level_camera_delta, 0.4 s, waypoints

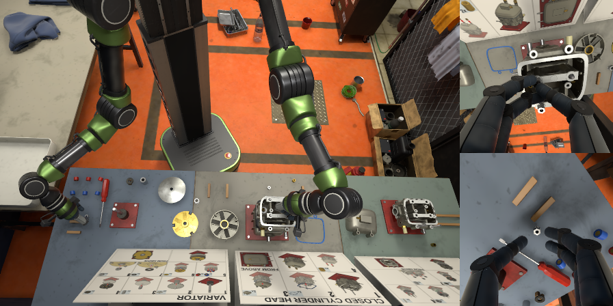R -520 1030 190, 0 100 0, -74 0 67, 25, tips 0 -22 145, 12 20 147, -12 20 147. L 223 828 162, 0 100 0, -97 0 26, 0, tips 0 7 142, 12 -8 146, -12 7 139. Base. Camera 1080, 4 91 41, 100 -4 0

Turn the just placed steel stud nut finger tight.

R500500499500500500501t500500501i500500500m500500500 L501502500500500500500t500483491i500524487m500505497 B500500500
